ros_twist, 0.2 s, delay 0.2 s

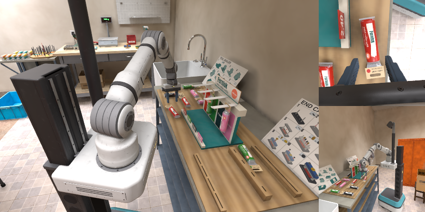R 189 626 913, 8 -16 -98, -89 -45 0, 51. Base. Camera 289 -429 1491, -15 85 -51, 98 18 -1

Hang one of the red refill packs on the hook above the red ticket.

twist: {linear: {x: 0.013, y: -0.022, z: -0.107}, angular: {x: 0.00, y: 0.00, z: 0.18}}
gripper: {position: 0.051}
cmd_vel: {linear: {x: 0.000, y: 0.000}, angular: {z: 0.00}}
